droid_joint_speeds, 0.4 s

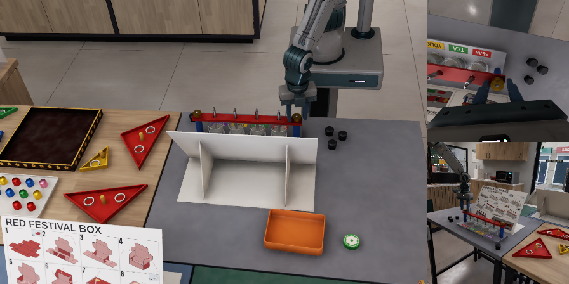R joints -25 25 -41 124 26 39 130, 454 -66 116, 0 0 -100, -27 96 0, 39. Torso joints 527. Base. Camera 1676 6 1202, -69 -21 -69, -19 98 -10

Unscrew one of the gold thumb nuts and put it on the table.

[0.05, -0.02, 0.06, 0.00, -0.05, -0.01, -0.18, 1.00, 0.000, 0.000, 0.000, 0.000]
